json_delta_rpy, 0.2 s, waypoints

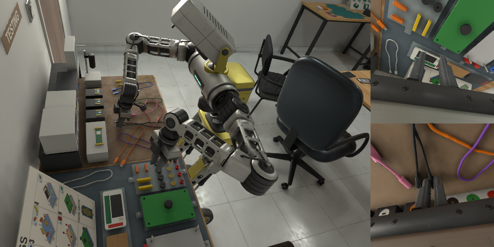R 434 -88 22, 22 -1 -97, 2 100 0, 8. L 354 299 185, 25 7 -97, -25 97 0, 26. Base. Camera 523 797 902, -32 -65 -69, -94 30 15

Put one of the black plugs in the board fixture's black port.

{"right": {"position": {"x": 13.7, "y": 17.5, "z": 8.2}, "grip": 0.00}, "left": {"position": {"x": -0.1, "y": 0.3, "z": 0.1}}, "base": {"forward": -0.1, "left": 0.0, "turn_left": 0.0}}
